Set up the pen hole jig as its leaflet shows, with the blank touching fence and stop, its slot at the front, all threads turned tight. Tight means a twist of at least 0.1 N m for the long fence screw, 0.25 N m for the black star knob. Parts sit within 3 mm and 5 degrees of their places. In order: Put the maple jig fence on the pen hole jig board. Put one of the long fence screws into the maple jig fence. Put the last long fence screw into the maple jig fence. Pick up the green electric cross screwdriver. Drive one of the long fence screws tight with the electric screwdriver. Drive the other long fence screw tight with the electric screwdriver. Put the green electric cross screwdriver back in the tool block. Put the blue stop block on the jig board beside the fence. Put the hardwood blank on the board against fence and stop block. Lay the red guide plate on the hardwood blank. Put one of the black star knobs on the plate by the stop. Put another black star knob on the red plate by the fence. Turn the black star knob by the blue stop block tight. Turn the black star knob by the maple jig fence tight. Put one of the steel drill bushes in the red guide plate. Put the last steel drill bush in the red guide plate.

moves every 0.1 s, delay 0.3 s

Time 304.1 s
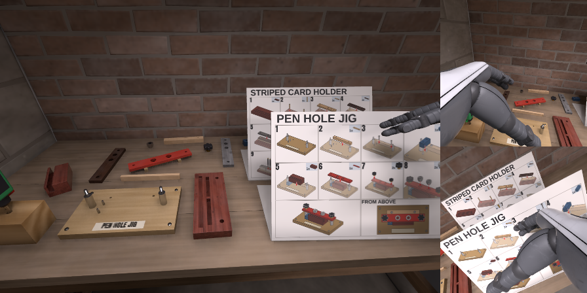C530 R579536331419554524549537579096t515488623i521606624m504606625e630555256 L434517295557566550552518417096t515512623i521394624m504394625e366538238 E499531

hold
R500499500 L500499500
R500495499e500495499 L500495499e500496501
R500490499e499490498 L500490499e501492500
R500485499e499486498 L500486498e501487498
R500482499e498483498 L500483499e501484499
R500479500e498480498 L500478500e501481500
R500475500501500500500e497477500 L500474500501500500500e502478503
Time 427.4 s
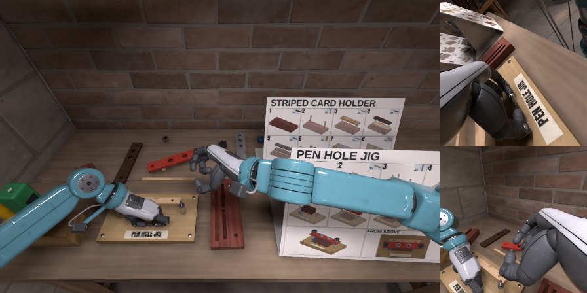C544 R484592320427568494472479594010t517529606i518565608m507544575e598575288 L451641314503600500400503501018t517476607i517432608m506456567e389590257 E500545

Li499495500m500501503
Lt500502500m500501505
Lm500500505
Lm500500504
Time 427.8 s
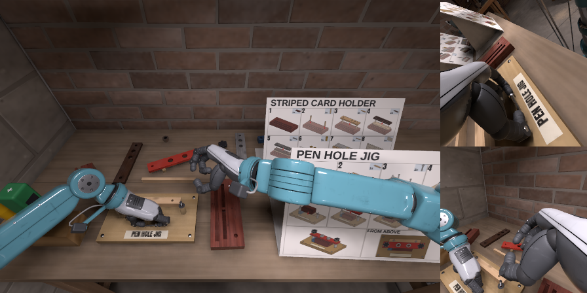C544 R484592320427568494472479594010t517529606i518565608m507544575e598575288 L451641314503600500400503501023t516480606i517428608m506456567e389590257 E500545

Lm500500503
L500498500
L500493500
L500489500500497500500t501495500i501506500
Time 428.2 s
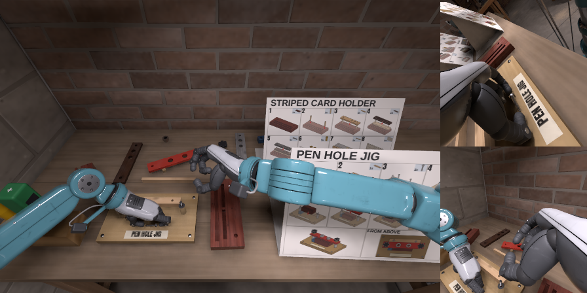C544 R484592320427568494472479594010t517529606i518565608m507544575e598575288 L451641314503600500400503501026t516481606i516425608m506456572e389590257 E500545

L499488500500492500500t501489500i501512500
L499491500500487500500t501489500i502512500
L499495500500483500500i501506500
L498499500500481500500t500495500i500503500
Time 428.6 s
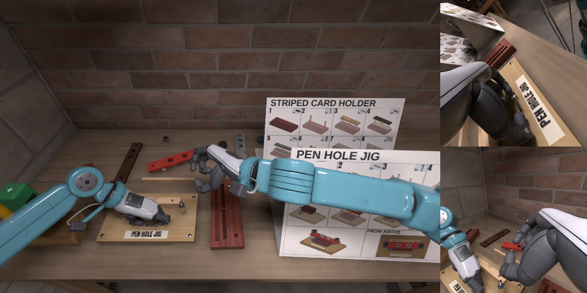C544 R484592320427568494472479594010t517529606i518565608m507544575e598575288 L451639314503600500400503500024t517481606i516426608m506457574e389589257 E500545

L498500500500481500500t499506500i500502499
L499501499500481500500t500505500i500501500
L499501500500480501500t500499500
L499501500500480501500t501497500
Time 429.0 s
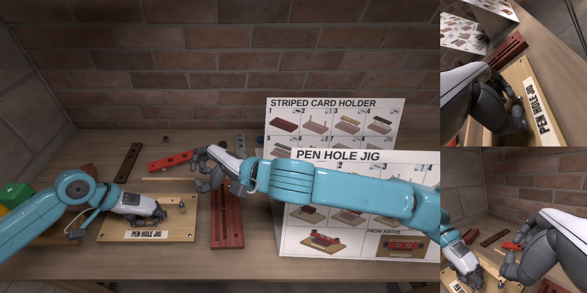C544 R484592320427568494472479594010t517529606i518565608m507544575e598575288 L450636314503600500403503477008t518469607i518437608m506457574e385588252 E500545

L499500500500481500500t500495500
L499500499500481500500t500499499i500502499
L499501499500481500500t500499500i500501500
L499501500500481500500t500500499i500502499
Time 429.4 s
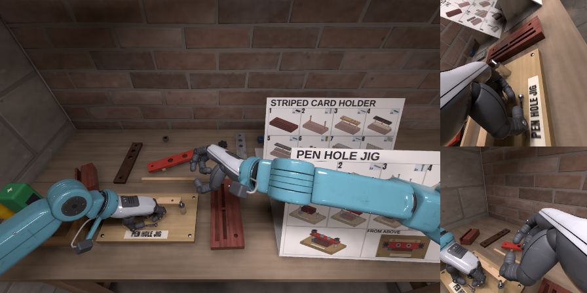C544 R484592320427568494472479594010t517529606i518565608m507544575e598575288 L450637314502600501413502450009t517471607i518437608m506457574e384589246 E500545

L499501500500481501500t500499500i500499500
L499500500500481501500
L498500500500481500500
L498501499500480500500
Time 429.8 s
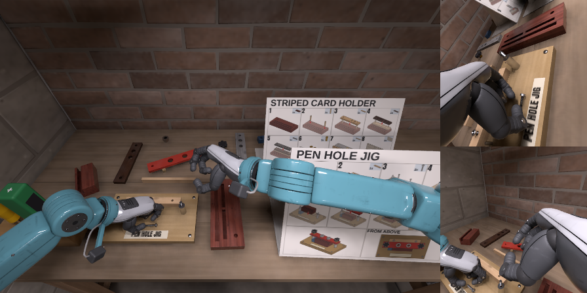C544 R484592320427568494472479594010t517529606i518565608m507544575e598575288 L449637314502600501430502428007t517469606i518438608m506457574e386591241 E500545

L499501499499480501500i500501500
L499500500499481501500
L499500500500481501500
L499501500500481500500
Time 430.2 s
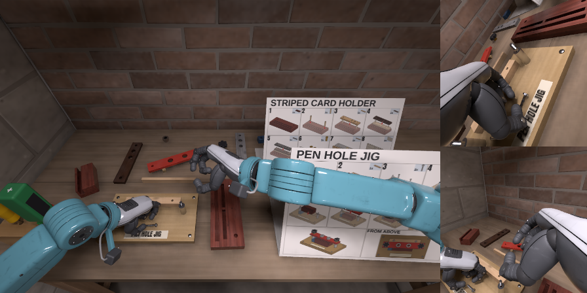C544 R484592320427568494472479594010t517529606i518565608m507544575e598575288 L449637313501600501453502412006t517468606i518437608m506457574e391597236 E500545

L499501500500481500500
L499500500500484500500
L499500500499488501500
L499501500499493501500
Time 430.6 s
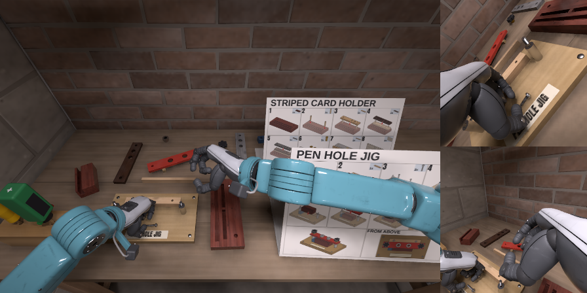C544 R484592320427568494472479594010t517529606i518565608m507544575e598575288 L448637313501600500480501402006t517468606i518438608m506457574e399603232 E500545

hold
hold
hold
L500502500502500500500
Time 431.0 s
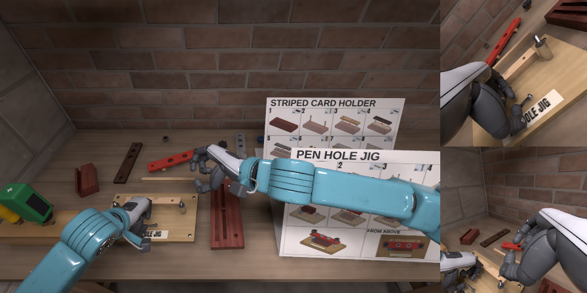C544 R484592320427568494472479594010t517529606i518565608m507544575e598575288 L447637313500600500498500400006t517468606i518438608m506457574e405607231 E500545

L501505500503500500500
L501506499504500500500
L501506499504500500500
hold
hold
